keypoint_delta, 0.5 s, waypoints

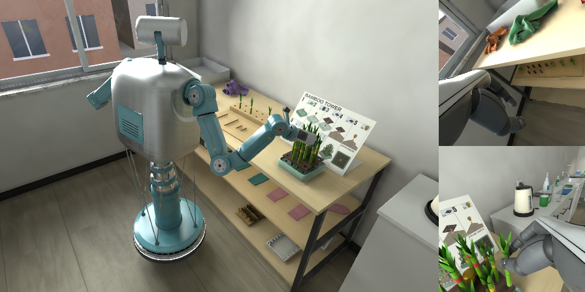R 406 656 984, 38 70 60, 85 -1 -53, 0, tips 16 36 125, 17 57 126, 7 45 63. L -481 821 1728, 0 100 0, -6 0 -100, 12, tips 15 -27 124, 15 -67 125, 6 -43 74. Base. Camera 879, 1 57 82, 100 -2 0

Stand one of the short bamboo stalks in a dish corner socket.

R518544515504502494497502498t502512496i502488496m500500500 L500500500500500496500500505t500500500i500501500m500500500 B500500500
